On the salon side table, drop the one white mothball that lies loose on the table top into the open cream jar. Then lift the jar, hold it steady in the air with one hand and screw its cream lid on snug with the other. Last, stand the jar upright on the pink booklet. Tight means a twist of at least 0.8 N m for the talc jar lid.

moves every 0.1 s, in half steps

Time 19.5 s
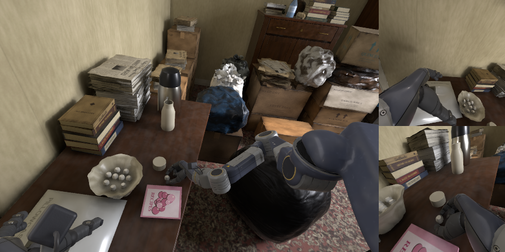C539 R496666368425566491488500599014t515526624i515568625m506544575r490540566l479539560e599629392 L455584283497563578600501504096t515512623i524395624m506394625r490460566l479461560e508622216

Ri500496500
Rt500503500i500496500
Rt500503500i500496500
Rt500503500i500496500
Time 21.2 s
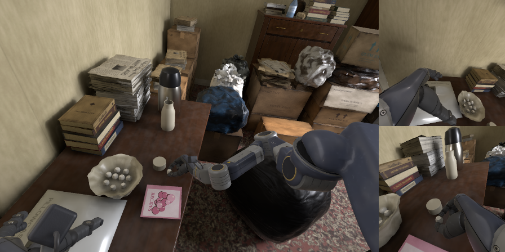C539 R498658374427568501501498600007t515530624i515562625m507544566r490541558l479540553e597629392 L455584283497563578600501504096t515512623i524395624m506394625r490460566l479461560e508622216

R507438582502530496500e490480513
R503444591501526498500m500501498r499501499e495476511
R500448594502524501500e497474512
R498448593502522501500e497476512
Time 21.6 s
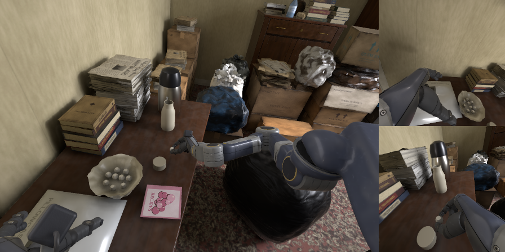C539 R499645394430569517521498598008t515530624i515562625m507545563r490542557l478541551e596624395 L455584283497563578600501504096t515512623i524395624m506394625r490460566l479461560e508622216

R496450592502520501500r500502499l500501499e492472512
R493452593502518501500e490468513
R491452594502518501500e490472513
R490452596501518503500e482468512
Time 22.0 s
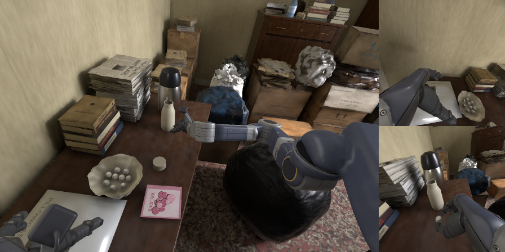C539 R497635416433569527535497594008t515530624i515562625m507545563r490543556l478542550e595617398 L455584283497563578600501504096t515512623i524395624m506394625r490460566l479461560e508622216

R488452595501516503500e482468512
R487452593501514503500e478470510
R485456592502512505500e473472507
R484460589502512505500e475474506
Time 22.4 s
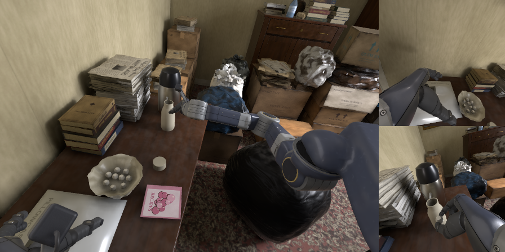C539 R493625438434567534545498589008t515530624i515562625m507545563r490543556l478542550e590611400 L455584283497563578600501504096t515512623i524395624m506394625r490460566l479461560e508622216

R486470575502510505500e470480504
R486482560502506505500e479488502
R487496544502502505500
R490508533502502505500
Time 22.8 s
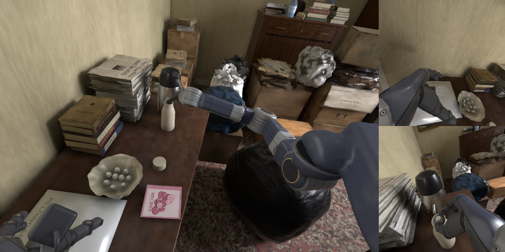C539 R490621452434565538549500587008t515530624i515562625m507545563r490543556l478542550e586607400 L455584283497563578600501504096t515512623i524395624m506394625r490460566l479461560e508622216

R495508515
R499502502501500503500
hold
hold
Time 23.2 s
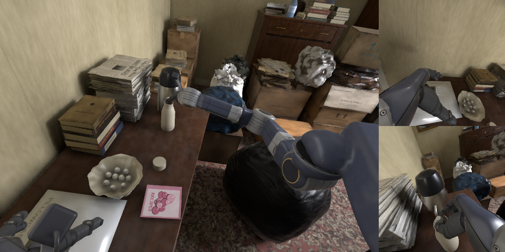C539 R489622455433563538549500587008t515530624i515562625m507545563r490543556l478542550e585609400 L455584283497563578600501504096t515512623i524395624m506394625r490460566l479461560e508622216

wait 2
Rt501505499i501495499 Lt500492501i500508501m500508500
Rt501500500i500499500 Lt500489501m500511500
Rt500498500i500501500 Lt500492501i500507501m500505500
Rt500497500i500503500 Lt500496500i500503500m500504500
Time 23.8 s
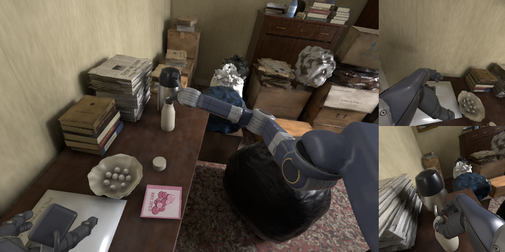C539 R489622455433563538549500587010t516529624i515563625m507545563r490543556l478542550e585609400 L455584283497563578600501504085t515503624i524403625m506403625r490460566l479461560e508622216

Rt500496500i500504500 Lt500493501i500504500m500503500r500500499l500500499
Rt500492500i500509500m500500502r500499502l500499501 Lt500499500i500501500m500503500r499500500
Rt500484500i500516500m500499507r500496504l501498505
Rt500478500i500523500m500498508r500499504l500498504 Li500499500
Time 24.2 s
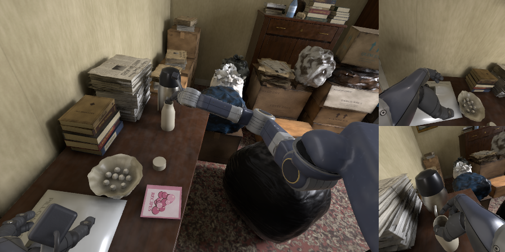C539 R489622455433563538549500587023t516521624i515572625m507545565r490542558l478541552e585609400 L455584283497563578600501504080t515500625i524405626m506405625r490460566l479461559e508622216

Rt500474500i500526500m500499507r500499507l501498506
Rt500480500i500522499m499500505r500500505 Lr501500500
Rt500485500i500514499r500499505l501500504
Rr500500502l500500502
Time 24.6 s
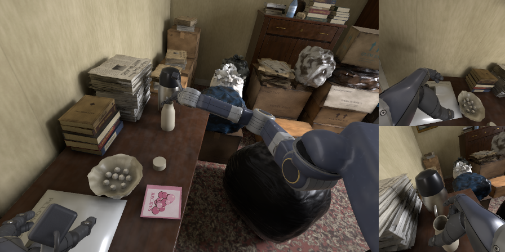C539 R489622455433563538549500587064t516493624i515601625m506544573r490541564l479539558e585609400 L455584283497563578600501504082t515501624i524405626m506405625r490460566l479461559e508622216

Rm500500501r500500502
hold
hold
hold
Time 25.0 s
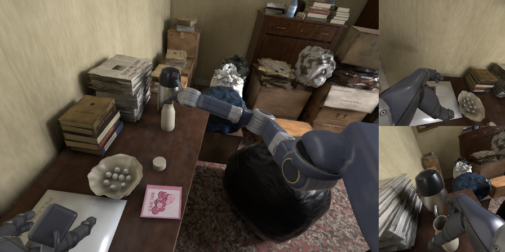C539 R489622455433563538549500587068t516491624i515603625m506544574r490541566l478539559e585609400 L455584283497563578600501504082t515501624i524405626m506405625r490460566l479461559e508622216

R501496498
hold
R514494489501500503500 L507504508498500499500
R532490473502498510500 L515512526495500496500
R550500457505498518500e559534491 L524520550492500494500
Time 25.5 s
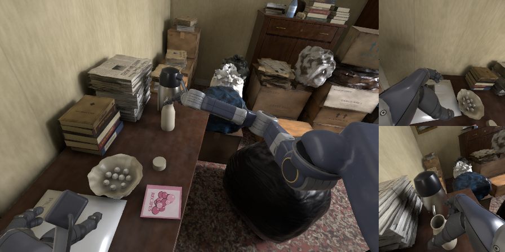C539 R493621451429559539549501587068t516490624i515603625m506544574r490541566l478539559e589610400 L457586287498565576600499504082t515501624i524405626m506405625r490460566l479461559e508622217

R563520443508500521500e579552480 L531530569491502496500
R565544443510502522500t499500500e576570466 L534536581492502499500
R556568459512506523500e564582454 L533540583493502497500
R538572480512508518500e540582450 L531542582493502497500
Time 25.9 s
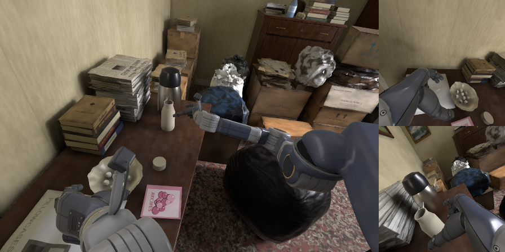C539 R506632441422544545551503586068t515490624i515603625m506544574r490541566l478539559e605625393 L464595305501570571600496502082t515501624i524405626m506405625r490460566l479461559e508622226

R518560499511508509500e510574454 L530544584494502499500
R506540505509506504500e495552467 L530544584494504499500
R502518501 L529544583494504499500
L529546583496502500500
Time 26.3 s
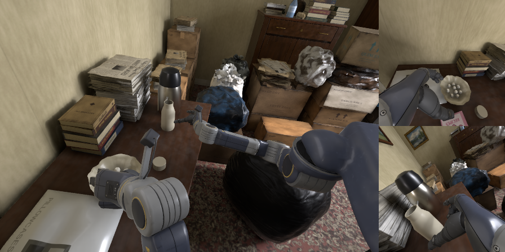C539 R507639442423539550554500584068t515490624i515603625m506544574r490541566l478539559e607636386 L470605324503574568600496500082t515501624i524405626m506405625r490460566l479461559e510624236

L529546583496502500500
R501498498 L527546582496504500500e512498542
L525548581496504500500
L524550579496504500500
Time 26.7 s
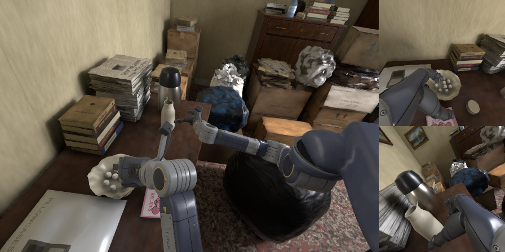C539 R507639442423539550554500584068t515490624i515603625m506544574r490541566l478539559e607636386 L476617343505576564600495497082t515501624i524405626m506405625r490460566l479461559e513624246

L523552580495504502500
L521552580495504502500
L520552579497504503500
L518554578497504503500
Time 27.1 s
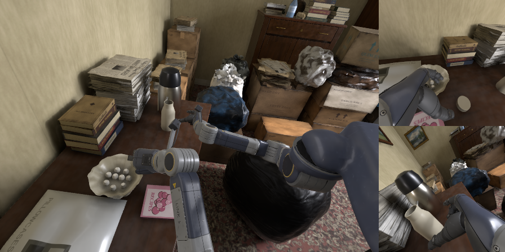C539 R507639442423539550554500584068t515490624i515603625m506544574r490541566l478539559e607636386 L480629361507579561600496494082t515501624i524405626m506405625r490460566l479461559e518623257

L519558576497504503500e524484550
L516560573497504503500
L512562567498506504500
L509558552498506504500
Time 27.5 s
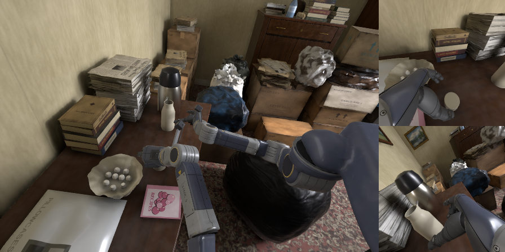C539 R507639442423539550554500584068t515490624i515603625m506544574r490541566l478539559e607636386 L483643377508581558599498489082t515501624i524405626m506405625r490460566l479461559e524620268

L506550536498504504500
L503532519500504504500
L502514505
hold
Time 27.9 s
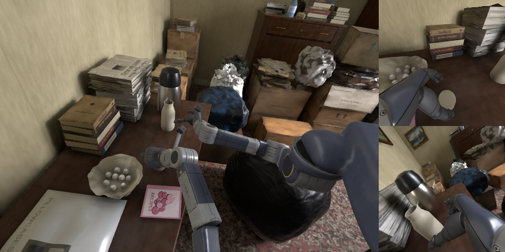C539 R507639442423539550554500584068t515490624i515603625m506544574r490541566l478539559e607636386 L484650381508582557599500487082t515501624i524405626m506405625r490460566l479461559e528620273

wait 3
L502496496
hold
L502496496
hold
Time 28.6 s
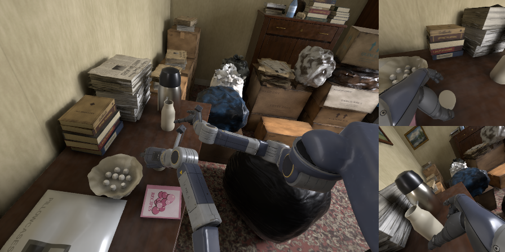C539 R507639442423539550554500584068t515490624i515603625m506544574r490541566l478539559e607636386 L484649381507581558599500487082t515501624i524405626m506405625r490460566l479461559e528620272

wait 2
Ri501500500m500500504r500499501
Rt500499500i503501500m499501520r500498512l501498505
Rt500498499i505502500m498529544r498509538l501501526
Rt500498499i505503499m498555545r496541553l497524546
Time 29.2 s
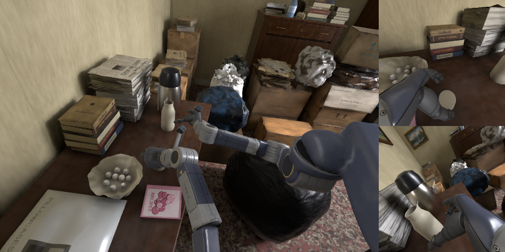C539 R507639442423539550554500584076t515489623i519605624m505555608r490541592l480536575e607636386 L484649381507581558599500487082t515501624i524405626m506405625r490460566l479461559e528620272

Rm499553529r496567541l492559540
Rt500499500i501501500m500538508r498552518l492563517
Rm500517500r502528502l497539498
Rr501511498l500515493
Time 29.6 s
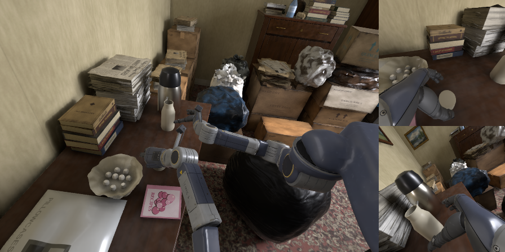C539 R507639442423539550554500584096t515488623i521605624m504605626r487602623l472598606e607636386 L484649381507581558599500487082t515501624i524405626m506405625r490460566l479461559e528620272

R498498499t500505501i500495501m500497499r501501499l500503499 L503502497t500496500i500503500m500504500
R482508512t500511503i500493502m500497500e474516495 L502520501i500504500
R460518526t500502501i500496501r500498500e453520497 L502538505t500496500i500504500
R444530536t500501500m500498500r500499500e442504507 L503546508t500496500i500501500m500502500
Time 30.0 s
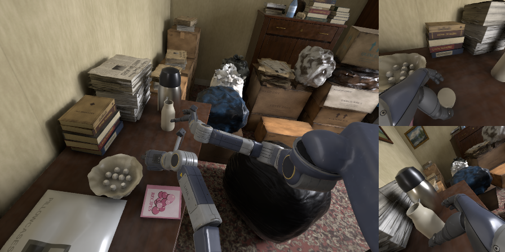C539 R500642446423539550554500584092t515494625i521600626m504602625r487602622l472600604e601638385 L484655382507581557599500487074t515497624i524409626m506409625r490460566l479461559e529621273

R436530539e436490515 L503546508t500488500i500505500m500506499r500499498l500499498
R445524535e441486515 L504540506t499500500i500501500m501501500r499500500l500499500
R455520528e449488510 L504532502t500503500l500500501
R461518524e455488508 L504516500r500500501
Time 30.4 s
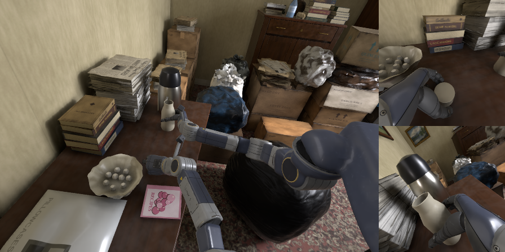C539 R489648454423539550554500584092t515493624i521600626m504600625r488601622l472600604e589636388 L484663384508581558599500487069t515494625i524410626m506411625r490460566l479461559e532621276

R467514520e460488506 Lm500499500
R482506512
hold
L502498496
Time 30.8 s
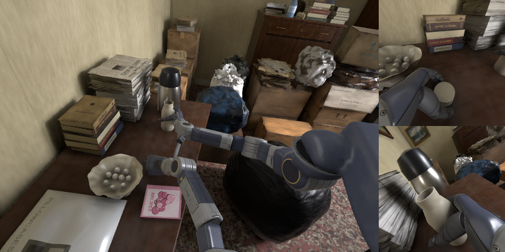C539 R484650457422539550554500584091t515494624i521600626m504600625r488601622l472600604e584634389 L484664384507581558599500487072t515497624i524410626m507410625r490460566l479461560e532621276

hold
Rt500504500i500497500m500495500r500496500l500499500 Lt500496500i500503500m500504500
Rt500505500i500496500l500499501 Lt500495500i500504500m500505500
Rt500505500i500496500m500495500r500496500 Li500504500m500505500
Rt500505500i500497500m500495500r500496500l500498501 Lt500496500i500504500m500505500
